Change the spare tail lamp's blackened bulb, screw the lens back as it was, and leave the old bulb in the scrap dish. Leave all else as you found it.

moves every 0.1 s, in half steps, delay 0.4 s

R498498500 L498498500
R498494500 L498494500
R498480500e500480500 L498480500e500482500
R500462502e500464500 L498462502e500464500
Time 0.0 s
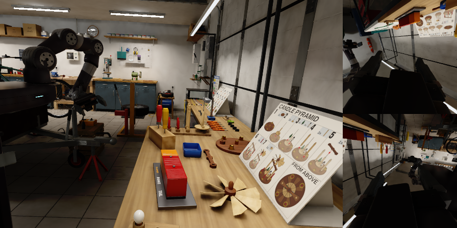C513 R399564366530513594408530525094e376488320 L417552475566513426573467559094e393482543

R500452500e500452500 L498452502e500452500
R498450500e500452500 L498450500e500452498
R498454500e500454500 L498454500e500456500
R498466502e500466500 L498466500e502468502
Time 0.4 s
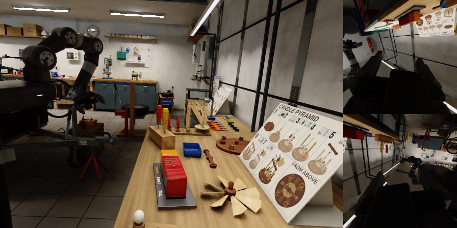C513 R400560366531513594408530525094e376484320 L417548475566513426573467559094e392478543

R498482502e500484500 L498484500e502486502
hold
L500498502
hold
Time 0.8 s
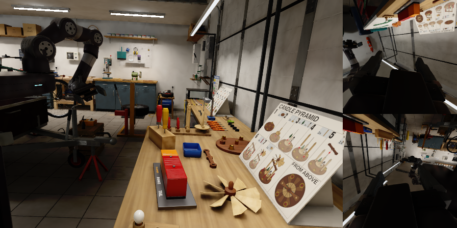C513 R400551366530514594408530525094e376476320 L417539475566513426573467559094e392470543

hold
R520498494492506488476 L510514512520500494476
R542496489482512478500 L525528525542500489500
R556494485475514471500 L535534537554500487500
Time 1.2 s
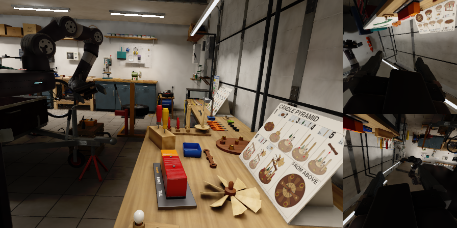C513 R399550366530513594408530525094e376474320 L417538475566513426573467559094e393468543

R564492481471516467500 L537534543560502487500
R575488472465520461500 L541532551568504485500
R585484466457522457500 L547528559574506482500
R591478458449522453500 L553522569582510482500
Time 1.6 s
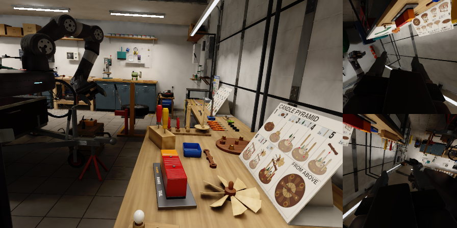C513 R407550364539519590415545527070e378471321 L422543480567527431570448548070e395463540

R595472452441522453500 L560512577590512482500
R597466446435524453500 L564496583592514484500
R593458440429524456500 L564480583594514486500
R587448434423524460500 L564462579594516488500
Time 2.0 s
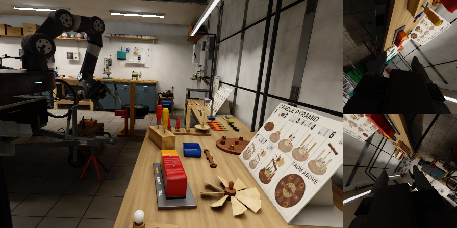C513 R422548358556529578433571521070e380465325 L431550490569547445564425516070e398456534

R581440430419524464500 L562446571592516492500
R570432428415526470500 L559430559588516496500
R558426427412526478500 L557418547584516498500
R540420429410526488500 L549408531576516502500
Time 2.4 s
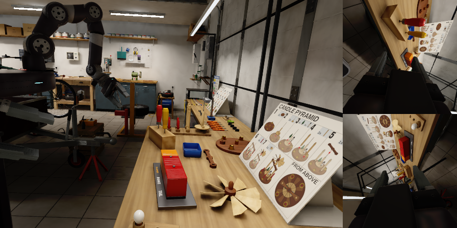C513 R445539344580540545464592483070e383450335 L447547509572566480550430449070e399440517

R525416435412526496500 L538404509566516507500
R507420448420524506500 L525410475548520511500
R491426460430522513500e479446560 L513424446532524515500
R477434474440520519500e475448559 L496442420512526522500
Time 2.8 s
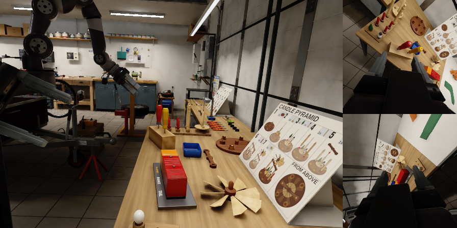C513 R458525329591542503470569435070e383437347 L459531519573567512539473412070e393428500

R470444487447518525500e471454559 L480460406499524526500
R462458511461512531500e465458559 L468472411495522526500
R457472537475504535500 L466476425494520522500
R454494571497494536500 L471480445496514518500
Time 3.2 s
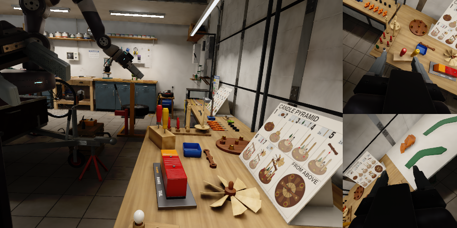C513 R457509320585542468455525415070e378426360 L463515509569570517525500403070e383418489

R452514597515486538500 L477486458498510512500
R448520605521482538500 L485492474498506508500
R442520599519482538500 L494498488
R444514583517486532500
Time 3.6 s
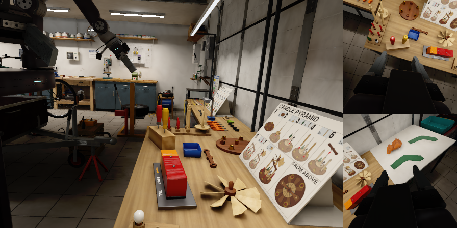C513 R449504327572554457450498413070e370417372 L456510494558581507511500401070e374413484

R451510565515490526500
R463506547510492520500
R473504535506494514500 L498498498
R484502520504496508500e492500506 Le506492500
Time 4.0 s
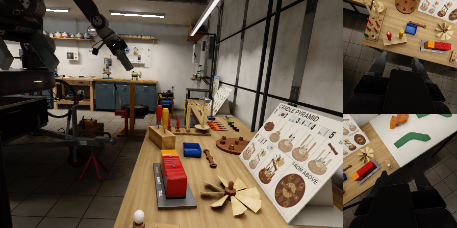C513 R438508347560575473461499408070e360412380 L454509490556583505509500400070e372413483

R494502510e494504502
R498500504e496504500
hold
hold
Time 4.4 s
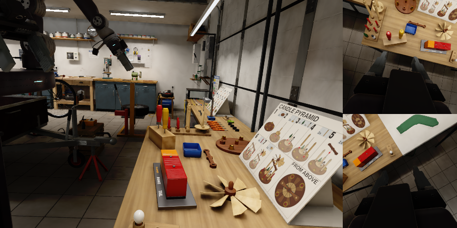C513 R432509354553582480465500406070e356410383 L454509490556583505509500400070e373412483

hold
hold
hold
R498498502
L496498500
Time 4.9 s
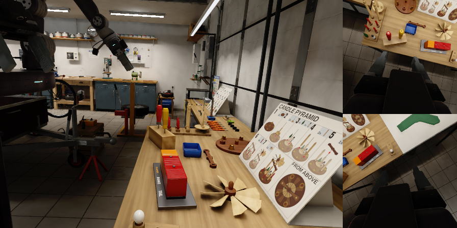C513 R432509355552583481465500406070e356411383 L454509490556583505509500400070e373412483

R496498500
hold
R498498500
hold
B503499501
B510497504
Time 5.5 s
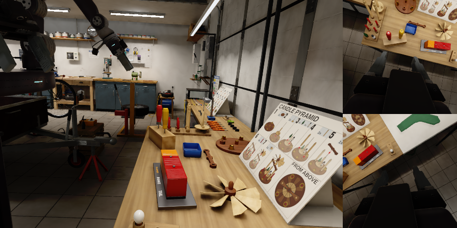C513 R432509355553583481465500406070e356411383 L454509490556583505509500400070e372412483

B521493507
L506500498 B532489511
B542486515
B551483518
B557481520
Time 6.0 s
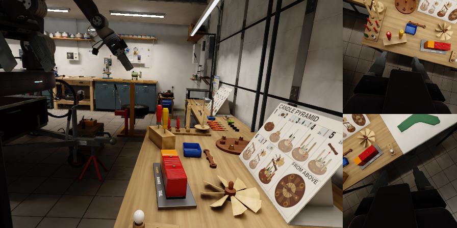C513 R434508355553583481466500406070e360411381 L455508490556583505510500400070e376412481

B561480521
B563480522
B563480522
B561481521
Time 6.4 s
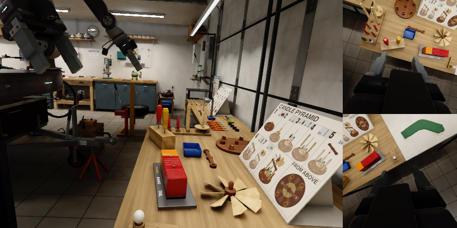C513 R452509350554583483470500405070e376411375 L468509487555583508513500401070e388412476

B557482520
B551483518
B542486515
B533489511
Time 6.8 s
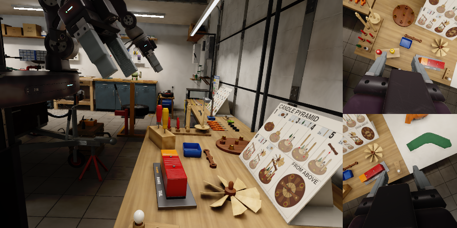C513 R487509345554583487476500403070e411411363 L493509482555583512521500402070e415412464

B522493508
B511496504
hold
hold
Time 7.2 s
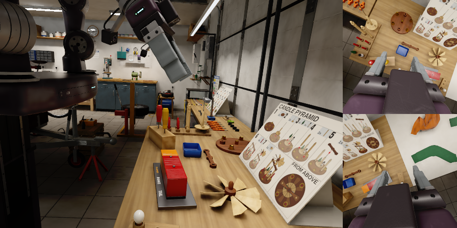C513 R511509342555583490481500402070e432411357 L510509479554583515525500403070e431412459

hold
hold
hold
hold
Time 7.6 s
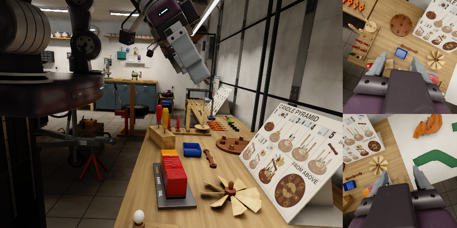C513 R515509342555583490482500402070e435411357 L513509479554583515527500404070e433412458

hold
hold
L480516510480466502490
L466534521460434505500
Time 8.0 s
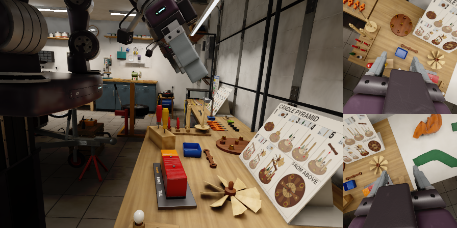C513 R515509342555583490482500402070e435411356 L513509479554583515526500404070e434412458

L461542525452418507500
L461542527454414507500
L459544527458412509500
L459542527460412509500
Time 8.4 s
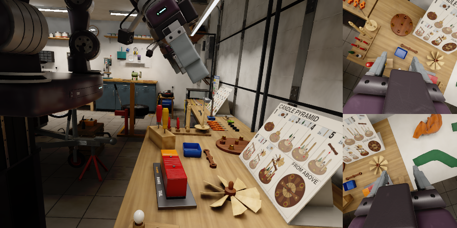C513 R515509342555583490482500402070e435411356 L512510480552584515535495406060e434412458

L459542525464410509500
L459542525468408509500
L461542525470412509500
L464540523476420509500
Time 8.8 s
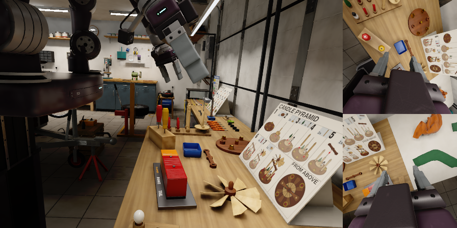C513 R515509342555583490482500402070e435411356 L503521486535593513587473459060e441415463

L476536519486450506500
L488528512494480502500
L494516506500494500500
hold
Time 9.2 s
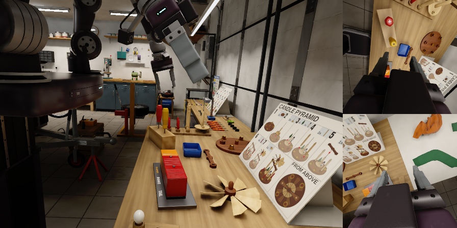C513 R515509342555583490482500402070e435411356 L495530492521597509594478527060e447418468

hold
L498498500
hold
hold
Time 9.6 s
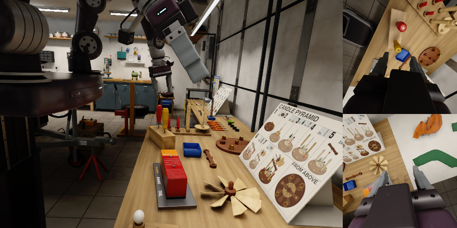C513 R515509342555583490482500402070e435411356 L492535494517598508588481543060e450420471

hold
L504522498494502508490
L508548496490502516500
L512566496488502520500
L514572496488500520494
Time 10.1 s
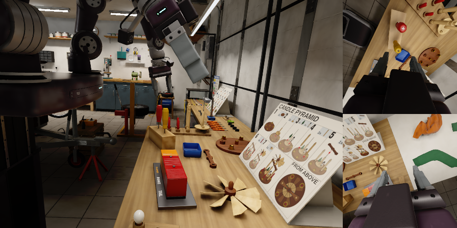C513 R515509342555583490482500402070e435411356 L492535494517598509588481543060e450420471

L510570498492500514500
L502564498
L498562498500502500500
L496560498
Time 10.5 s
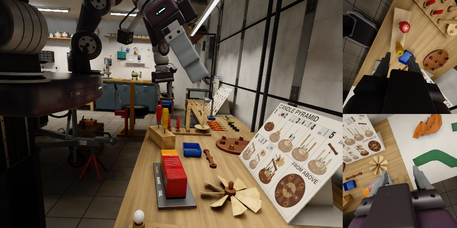C513 R515509342555583490482500402070e435411356 L494546494505600502590495542044e463430477

L498556500
L498552500
L498542500
L498530498
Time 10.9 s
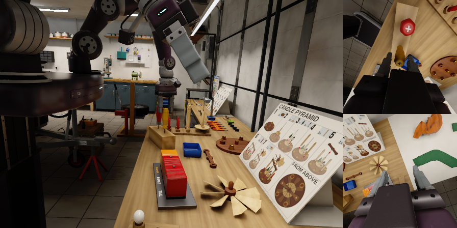C513 R515509342555583490482500402070e435411357 L495560493500600499591501542044e471440481

L498518498
L498512500
L498512500
L498512498
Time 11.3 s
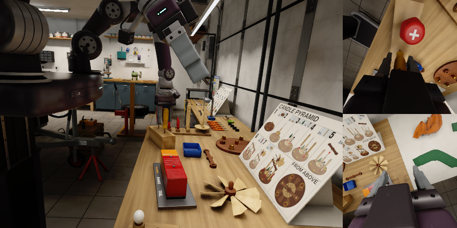C513 R516509342555583490482500402070e435411356 L495571493500600499591501542044e475448483

L496514498500500502460
L496514500500500502460
L498514500500500500466
hold
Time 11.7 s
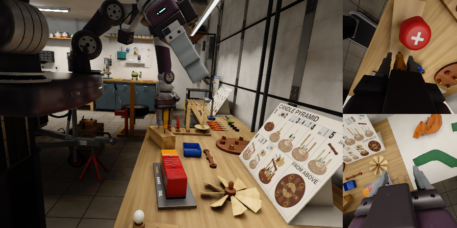C513 R515509342555583490482500402070e436411356 L496573493501600500591500542044e476450484

hold
hold
L498506502500498500513
L498500502
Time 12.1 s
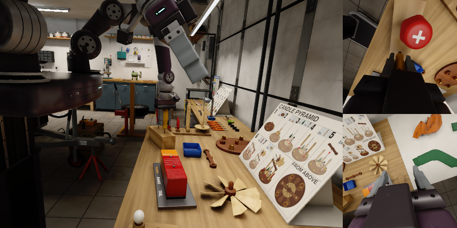C513 R515509342555583490482500402070e436411356 L495573493500600500591500542031e476450484

L496496504
L494494504
L494502502
L496514500
L498514498
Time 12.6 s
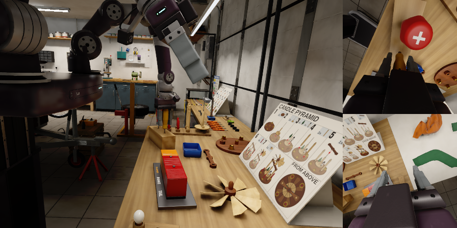C513 R515509342555583490482500402070e435411356 L495573493500600499590500543044e476449484

L496514498500500502460
L498514500500500502460
L498514502500502502469
hold
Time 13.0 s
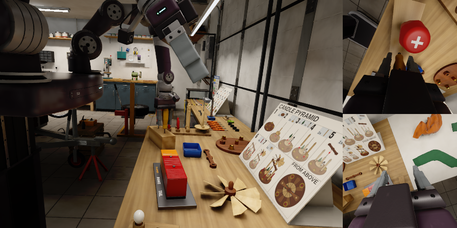C513 R515509342555583490482500402070e435411356 L495573494501600500590499543044e476450484

hold
hold
L496506500502498500513
L496500500
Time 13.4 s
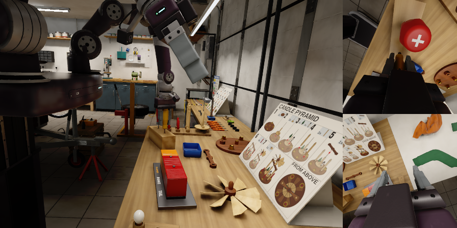C513 R515509342555583490482500402070e436411356 L495573494500600499591500542031e476450484

L496496504
L496494506
L496502502
L496514500
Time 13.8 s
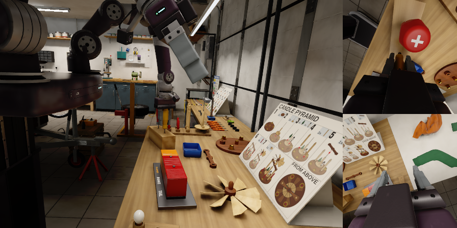C513 R515509342555583490482500402070e435411356 L495573494500600500590500543044e476449484

L498514498
L496514498500500502460
L496514500500502502460
L496514502500502500468
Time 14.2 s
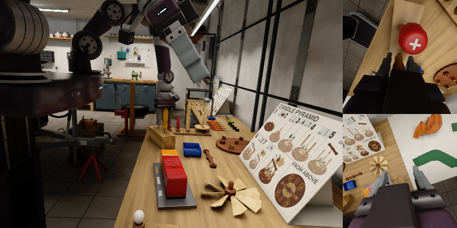C513 R515509342555583490482500402070e435411357 L495573495500600500590500543044e476449484

hold
hold
hold
L496508500502500502513
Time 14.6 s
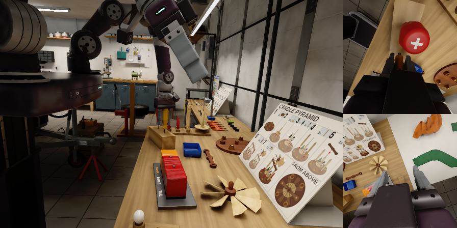C513 R515509342555583490482500402070e436411356 L495573494500600500591500542031e476450484

L496502500
L496498502
L498494500
L500494494
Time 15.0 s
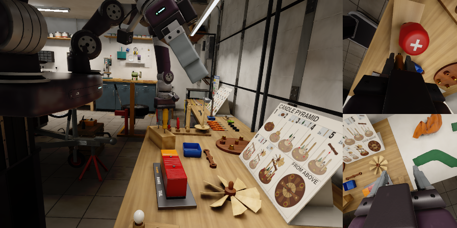C513 R515509342555583490482500402070e435411356 L495573494501600499591500542031e476450485

L502496488500500500500
L502498490
hold
hold
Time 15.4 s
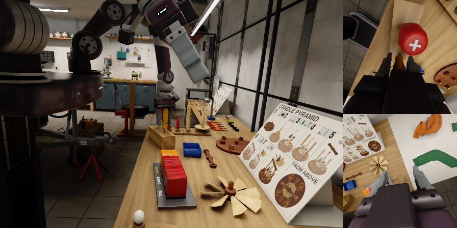C513 R515509343555583490482500402070e435411356 L495573495500600500591500542044e475449484

hold
hold
hold
L498502498500500500492
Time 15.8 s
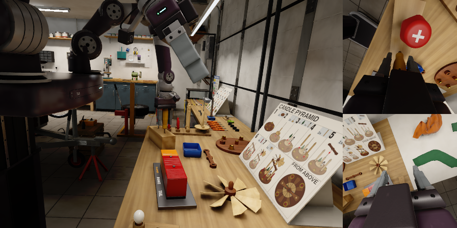C513 R515509342555583490482500402070e435411356 L495573493500600500591500542044e476449483

L500504498
L500506500
L498504500
hold
L496504500500498500464
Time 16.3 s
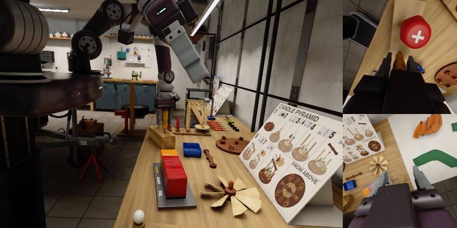C513 R515509342555583490482500402070e435411356 L495573493500600500591500542036e476449483

hold
hold
hold
hold
